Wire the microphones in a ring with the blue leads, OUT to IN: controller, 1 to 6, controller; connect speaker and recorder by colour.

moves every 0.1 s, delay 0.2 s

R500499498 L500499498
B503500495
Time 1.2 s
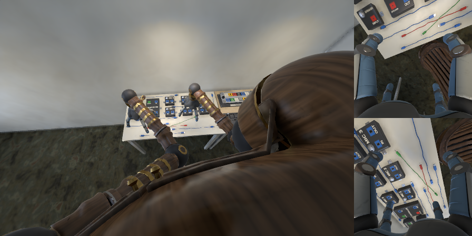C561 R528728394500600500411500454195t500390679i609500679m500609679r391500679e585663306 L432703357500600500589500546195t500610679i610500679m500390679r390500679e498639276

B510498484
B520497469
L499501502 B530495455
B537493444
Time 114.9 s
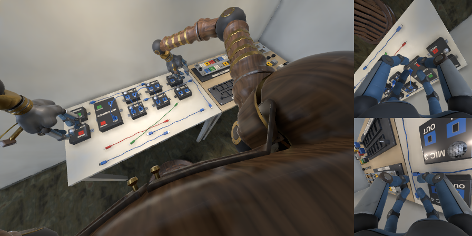C561 R514665440561578511433545558035t500473679i528500679m500527678r473500679e552559386 L375625303501600501412501452036t500528679i528500679m500472679r472500679e335527212

L501499500499500501500
R501501499
hold
hold
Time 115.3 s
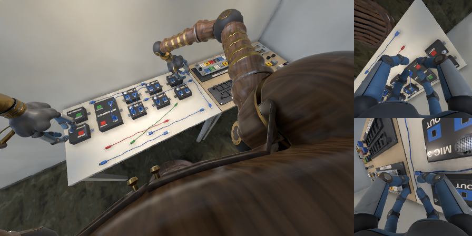C561 R515666442563577512434546559035t500473679i528500679m500527678r473500679e550561386 L372625301500600500411500454036t500528679i528500679m500472679r472500679e335526207

L502499499
R502500499
hold
hold
hold
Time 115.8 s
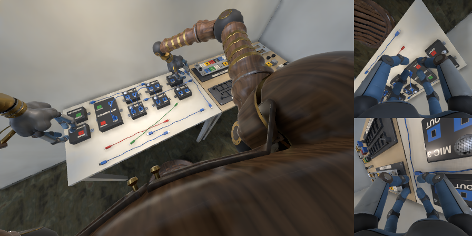C561 R515666442563577512433546559035t500473679i528500679m500527678r473500679e550561386 L373625301500600500411500454036t500528679i528500679m500472679r472500679e335526208

R504504500
R508510500
R515517502500501500500
R520523503500502500500
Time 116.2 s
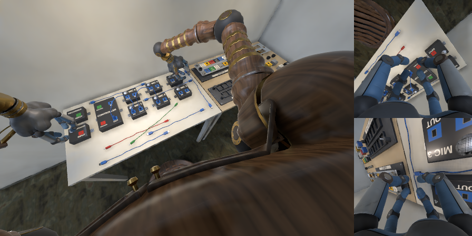C561 R516667442563577512434546559035t500473679i528500679m500527678r473500679e550561386 L373625301500600500411500454036t500528679i528500679m500472679r472500679e335526208

R521526503500502500500
R519525502e502515499
R514519502
R510512501500501500500t500502500i496500499m500498500r503500500
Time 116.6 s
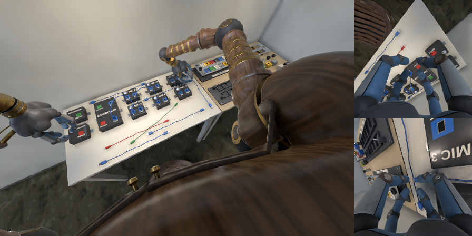C561 R524678443564576510435546561035t500473679i528500679m500527678r473500679e553568386 L373625301500600500411500454036t500528679i528500679m500472679r472500679e335526208

R505506500t500508500i491500499m500493500r508500500
R503503499t500511500i488500500m500489500r511500500
Rt500500499i499500499m500499499r502500498
R501501499t500499498i497501496m501497496r503500496
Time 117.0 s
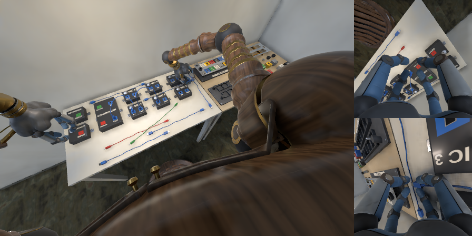C561 R528683444564576509436546561027t500478679i524500679m499524679r477500679e554572385 L373625301500600500411500454036t500528679i528500679m500472679r472500679e335526208

Rt500498498i497501496m502497496
R501501499t500505499i492501497m502493497r506500498
Ri493501498
Rr504500500
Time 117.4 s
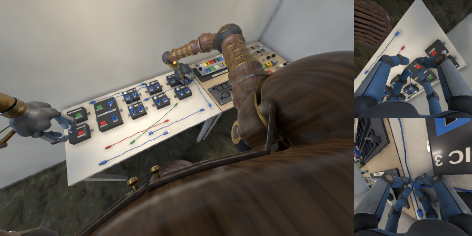C561 R528684444564576509436546561024t500479677i521499677m498522677r481500676e554572385 L373625301500600500411500454036t500528679i528500679m500472679r472500679e335526208

R500497500
R500494500
R501491499
R501490499
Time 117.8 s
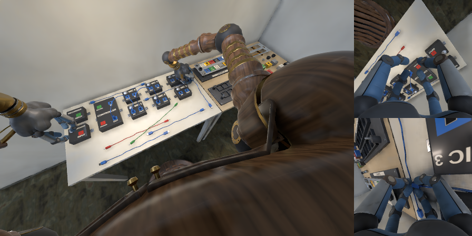C561 R528683444564576509436546561018t500483677i520497677m497521677r486500676e554572385 L373625301500600500411500454036t500528679i528500679m500472679r472500679e335526208

R501492499
hold
hold
R500499500
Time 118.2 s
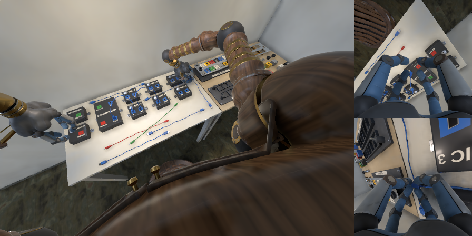C561 R528680444564576509436546561018t500483677i520497677m497520677r486500676e555570386 L373625301500600500411500454036t500528679i528500679m500472679r472500679e335526208

hold
R501499499
hold
hold
hold
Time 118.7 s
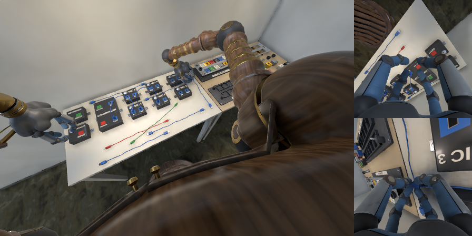C561 R528680444564576509436546561018t500483677i520497677m497520677r486500676e555570385 L373625301500600500411500454036t500528679i528500679m500472679r472500679e335526208

R501494499 L497502498501496498500
R500487499 L492505496502492497500
R498477498500499501500e500485501 L485508493503486494500
R496468496 L479512491503479491500
R492458494500498501500 L473516490503473488500e499527468
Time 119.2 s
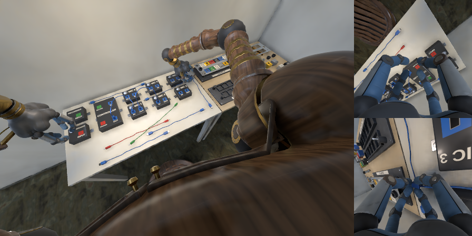C561 R528678444564576509436546561018t500483677i520497677m497520677r486500676e556568385 L371626301502600501413502450036t500528679i528500679m500472679r472500679e334528205

R488453492499497502500 L470519489502471486500e501529468
R485450491499496503500 L471518489501472486500e501529472
R482449488498495503500 L475515491500475488500e501526479
R479450487498494503500 L482512493499481491500e501518486
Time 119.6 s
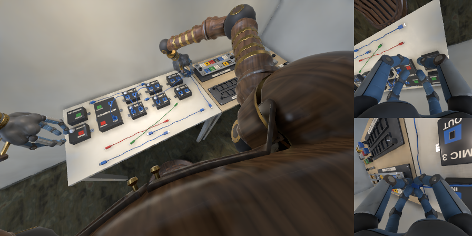C561 R524660442562578512432544559018t500483677i520497677m497520677r486500676e560556385 L360633297518598508441518421036t500528679i528500679m500472679r472500679e335538190

R478451486498495503500e497470495 L489508496499487493500
R477451486498495503500e496469494 L495503498499493497500
R475453485498494503500e496473494 L499501499
R474455484499494503500e493477495
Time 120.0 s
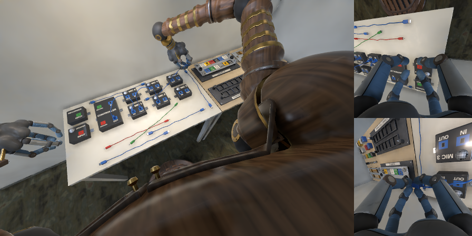C561 R515638437557581516425542552018t500483677i520497677m497520677r486500676e562540383 L352639294530594515471524407036t500528679i528500679m500472679r472500679e336547182

R472456483499495503500e490479495 L501498500501500500500
R469459481499494503500e486480495
R466461480499494503500e483482495 L501499499
R465464479499495503500e480485496
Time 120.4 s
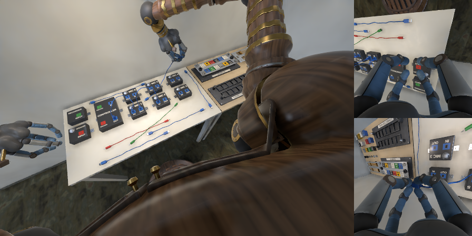C561 R502619430551584519419539544018t500483677i520497677m497520677r486500676e560528380 L351639294531594516473524407036t500528679i528500679m500472679r472500679e336548182

R463467478499496502500e476488497
R462469477499497501500e470489497
R461471477499498501500e468491497
R464470479499499502500e471491496
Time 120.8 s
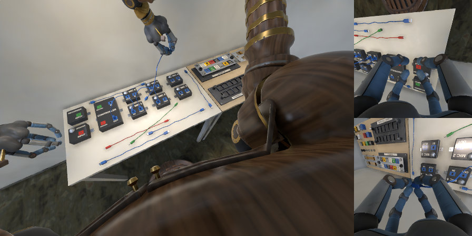C561 R488604422546586522414536537018t500483677i520497677m497520677r486500676e553520378 L351639294531594516473524407036t500528679i528500679m500472679r472500679e336548182

R468468481498500504500e477491495
R479462486497500507500e490489494
R488456491495500510500e503488494
R498450496493500512500e513487494
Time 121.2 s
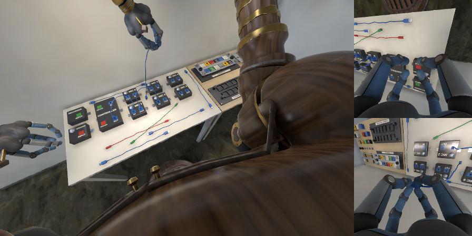C561 R469589411543588522412534534018t500483677i520497677m497521677r486500676e542515375 L351640294531594516473524407036t500528679i528500679m500472679r472500679e336548182

R504447500493500514500e519488494
R508449498493501514500e522490494
R512455493494502512500e523491494
R518466483495504510500e528500498
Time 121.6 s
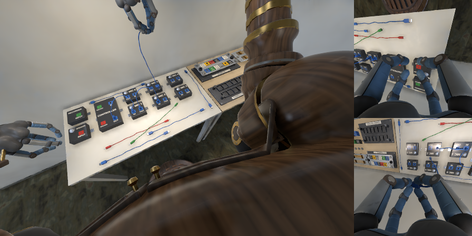C561 R465568409527595514407521531018t500483677i520497677m497521677r486500676e548508372 L351639294531594516473524407036t500528679i528500679m500472679r472500679e336548182

R525477473496506507500e533508501
R533488465497507504500e539504496
R538496459498508502500e542497490
R536500456499509501500e539495487
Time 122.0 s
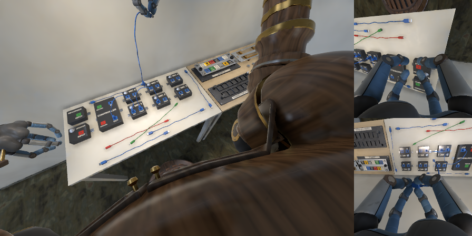C561 R470553403513599506407510534018t500483677i520497677m497521677r486500676e562506370 L351639294531594516473525407036t500528679i528500679m500472679r472500679e336548182

R528502455498509501500
R512505458498508500500e511507501
R495507462499506498500e492509508
R476509465499504497500e472499508
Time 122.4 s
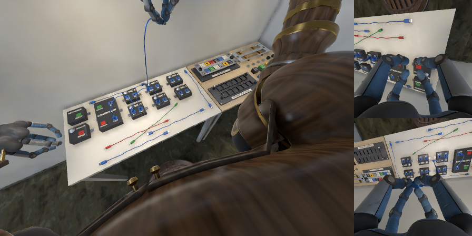C561 R485552383509600504412506547018t500483677i520497677m497521677r486500676e579504364 L351639294531594516473525407036t500528679i528500679m500472679r472500679e335548182

R462510467499503497500e455502514
R455511468500502497500e445508518
R454512469500502497500
R455511469500502497500
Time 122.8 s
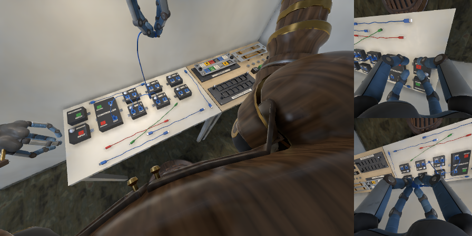C561 R476555367513599503416509553018t500483677i520497677m497521677r486500676e570505368 L351639295530594516473524407036t500528679i528500679m500472679r472500679e335548182

R455510468501502498500e443495498
R454510468501502498500e441496495
R453511468501502498500e439499493
R453514469501502497500e437503490
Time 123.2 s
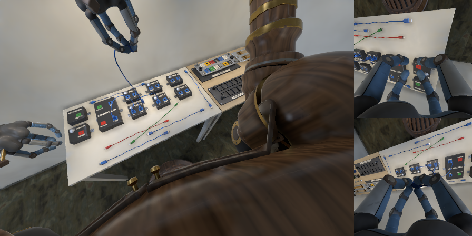C561 R456560353518598503418514556018t500483677i520497677m497521677r486500676e545504370 L351639294530594516473524407036t500528679i528500679m500472679r472500679e336548182

R454517471501501495500e434513490
R455520471501500494500e430520488
R456524471501500493500e432521483
R458526472502500492500e434521477
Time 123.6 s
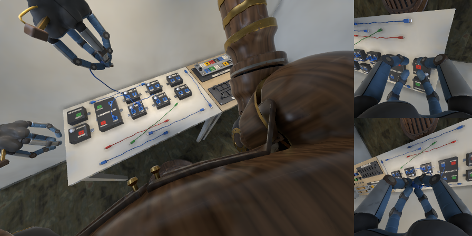C561 R434566340526597504421519558018t500483677i520497677m497521677r486500676e517506366 L351639295530594516473524407036t500528679i528500679m500472679r472500679e336547182

R461527474502500492500e437523474
R468529478502500494500e449524477
R477532484501500496500e462525483
R488534492501500498500e476523492
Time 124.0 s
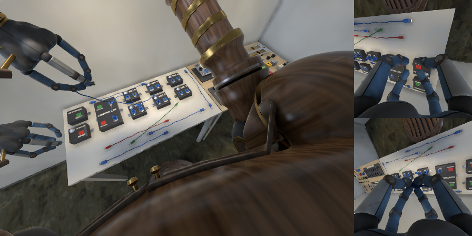C561 R416578328539592506424528559018t500483677i520497677m497521677r486500676e488515356 L352639295530594516473524407036t500528679i528500679m500472679r472500679e336547182

R498533498e488520500
R502521500500499500500e496513502
hold
R501499499500500501500
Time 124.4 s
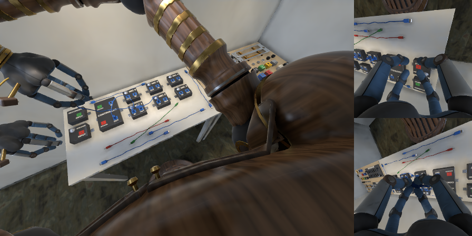C561 R409592323544590507426531560018t500483677i520497677m497520677r486500676e478524352 L352639295530594516473524407036t500528679i528500679m500472679r472500679e337547183

hold
R502499500
hold
R504502501 L502499500
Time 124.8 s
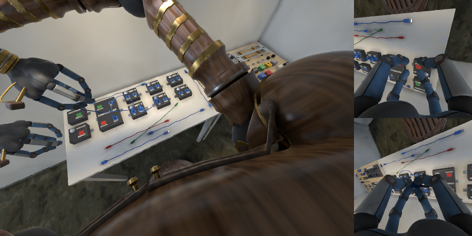C561 R409594323544590507426531559018t500483677i520497677m497520677r486500676e477525352 L352639295531594516473524407036t500528679i528500679m500472679r472500679e336547182

R511513504
R521523509500500499500
R531524515500500498500e517510518
R537521519500500497500e523505519
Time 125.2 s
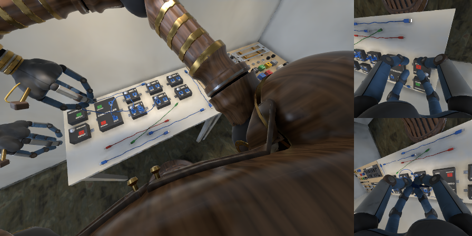C561 R410597324543590507426531559018t500483677i520497677m497520677r486500676e479526355 L352640295531594516473524407036t500528679i528500679m500472679r472500679e337547182

R542517520500500497500e527503520
R543516520500500497500e529503520
R544516521501501497500e529506520
R543518521501501497500e529505518
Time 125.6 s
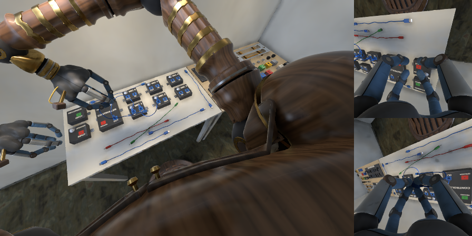C561 R426607332547588508427534559018t500483677i519497677m497520677r486500676e490528363 L352639295531594516473524407036t500528679i528500679m500472679r472500679e336547182

R542520521500500497500e528506516
R541521521500500496500e527509515
R540524520500500496500e525511514
R539528519501500497500e522512512
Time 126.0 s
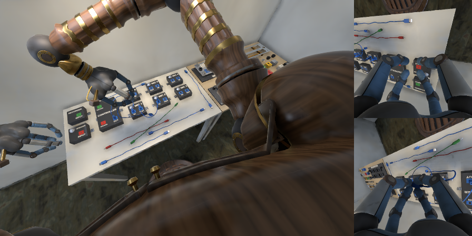C561 R444615342550586508428536560018t500483677i519497677m497520677r486500676e504529372 L352639295531594516473524407036t500528679i528500679m500472679r472500679e336548182

R537530517501500497500e522514512
R536531517500500497500e521516511
R534534516500500497500e517517509
R532536515501500497500
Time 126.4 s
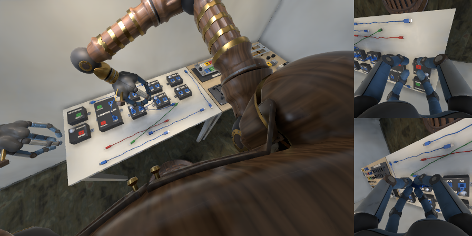C561 R461628351555583509430539560018t500483677i519497677m497520677r486500676e515534378 L351639294531594516473524407036t500528679i528500679m500472679r472500679e336548182

R530537514
R528540514501500498500
R526542513501500497500e508524506
R524543511i494503498m503494498e505523504
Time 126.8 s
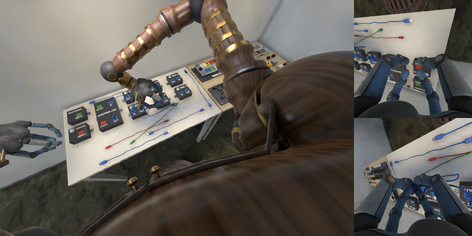C561 R475644358558581509432542560018t500483677i519497677m497520677r486500676e523542382 L351639294531594516473524407036t500528679i528500679m500472679r472500679e336548182

R522543510500499498500e503525503
R521541509500500498500e504526503 L504500501499500501500
R519535509501500499500t500501500r501500500 L511502504498500504500
R518529509500499501500 L519505508496500508500
